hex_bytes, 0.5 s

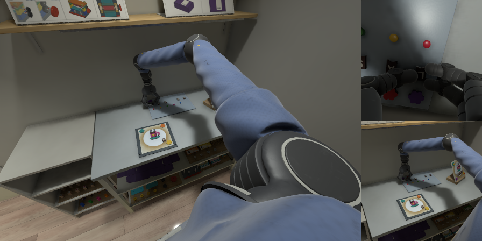R -240 673 898, 1 100 -1, -88 0 -48, 11, tips 0 -19 159, 15 15 160, -15 14 160. Camera 1494, 0 69 72, 100 0 0

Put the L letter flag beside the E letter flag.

9BC8606788007FB81DFFF8007DA81980082581A800834827
